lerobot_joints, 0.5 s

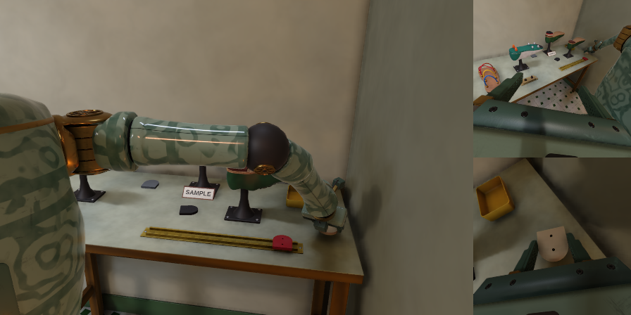R joints 96 128 -135 66 -19 9 -54, 5 -852 41, 29 -63 -72, -91 -41 -1, 56. L joints 57 55 -30 128 -83 67 -51, 405 95 346, 6 -94 -33, -100 -4 -7, 110. Torso joints 284. Base. Camera -555 -99 576, 75 -56 -34, -59 -81 2
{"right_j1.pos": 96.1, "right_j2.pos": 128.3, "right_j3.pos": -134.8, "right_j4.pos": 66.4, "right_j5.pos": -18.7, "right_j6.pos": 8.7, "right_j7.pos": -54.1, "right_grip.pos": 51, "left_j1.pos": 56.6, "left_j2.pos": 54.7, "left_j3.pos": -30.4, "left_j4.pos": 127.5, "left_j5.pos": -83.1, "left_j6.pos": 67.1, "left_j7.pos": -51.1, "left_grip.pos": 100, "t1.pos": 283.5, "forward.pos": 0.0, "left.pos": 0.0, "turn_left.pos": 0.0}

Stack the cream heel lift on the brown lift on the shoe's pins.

{"right_j1.pos": 55.6, "right_j2.pos": 130.2, "right_j3.pos": -113.1, "right_j4.pos": 104.9, "right_j5.pos": 14.1, "right_j6.pos": -32.3, "right_j7.pos": -30.4, "right_grip.pos": 42, "left_j1.pos": 56.6, "left_j2.pos": 54.7, "left_j3.pos": -30.4, "left_j4.pos": 127.6, "left_j5.pos": -83.1, "left_j6.pos": 67.1, "left_j7.pos": -51.1, "left_grip.pos": 100, "t1.pos": 283.6, "forward.pos": 0.0, "left.pos": 0.0, "turn_left.pos": 0.0}
